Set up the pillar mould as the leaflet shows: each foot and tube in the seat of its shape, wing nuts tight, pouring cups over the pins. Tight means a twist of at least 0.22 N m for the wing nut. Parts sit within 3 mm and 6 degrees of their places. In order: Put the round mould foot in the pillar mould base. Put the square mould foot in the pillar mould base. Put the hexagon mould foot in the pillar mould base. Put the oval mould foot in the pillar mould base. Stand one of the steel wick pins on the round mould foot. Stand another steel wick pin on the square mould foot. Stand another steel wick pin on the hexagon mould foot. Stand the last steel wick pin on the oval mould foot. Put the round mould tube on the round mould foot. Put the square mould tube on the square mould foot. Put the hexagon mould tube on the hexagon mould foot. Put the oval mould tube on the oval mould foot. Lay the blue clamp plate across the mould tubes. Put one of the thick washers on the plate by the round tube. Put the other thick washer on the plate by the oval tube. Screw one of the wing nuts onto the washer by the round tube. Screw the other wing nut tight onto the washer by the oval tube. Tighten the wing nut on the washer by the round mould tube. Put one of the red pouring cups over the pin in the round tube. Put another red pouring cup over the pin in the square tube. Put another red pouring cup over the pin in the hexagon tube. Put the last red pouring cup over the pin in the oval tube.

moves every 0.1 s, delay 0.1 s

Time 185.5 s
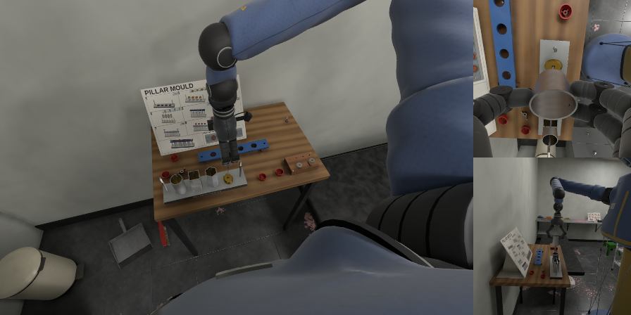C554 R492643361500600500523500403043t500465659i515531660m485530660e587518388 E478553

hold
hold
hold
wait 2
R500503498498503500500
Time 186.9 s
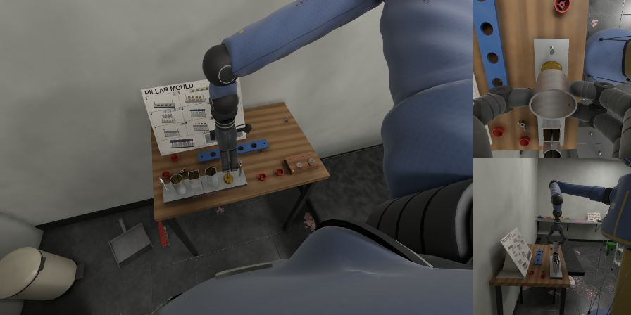C554 R492657361499600498518498402043t500465659i515531660m485530660e586527390 E478553

R500528499
R499522498
R499516498e498512501
R499510498e502505501
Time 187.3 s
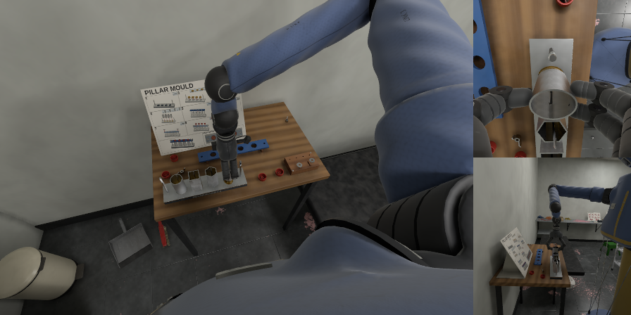C554 R492670361500600497518497402043t500465659i515531660m485530660e584537392 E478553

R500505499
R500503499
R500504499
R499503499
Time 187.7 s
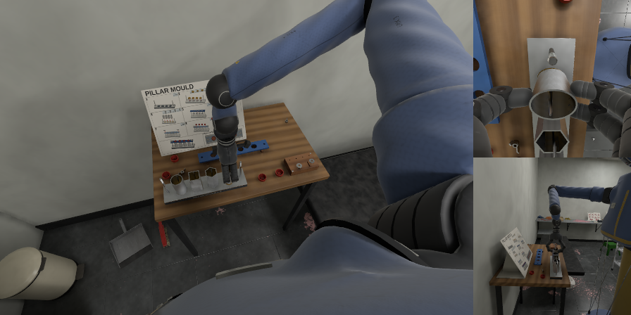C554 R492675361500600498518498402043t500465659i515531660m485530660e583540392 E478553

R499502499
R499502499
R499502498
R499501498
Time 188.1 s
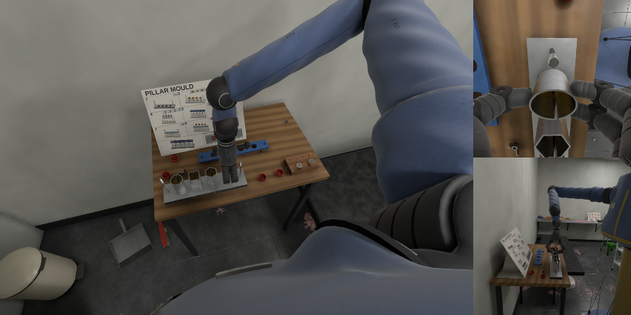C554 R492676361499600498518498402043t500465659i515531660m485530660e583541392 E478553

R500501499
R500501499
hold
hold
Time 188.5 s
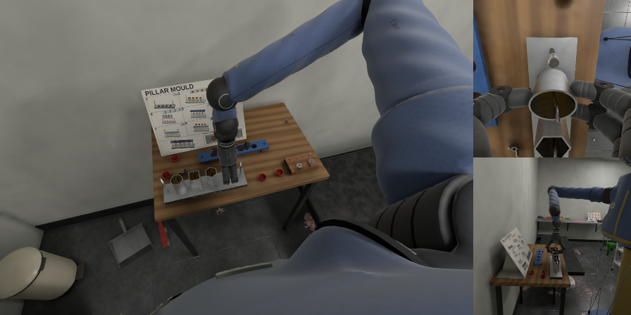C554 R492677361499600497518498402044t500464659i515531660m485530660e583541392 E478553

Rt500503499i500497499m500498499
R500500498t500501500i500499500m500499500
R500499498t500499502i500501500m500502500
R500498498t500497505i500503500m500503500
R499494499t500497506i500504502m500505500
R499489499t500492511i500510512m500512512
R499480498t500489513i500509516m500510516
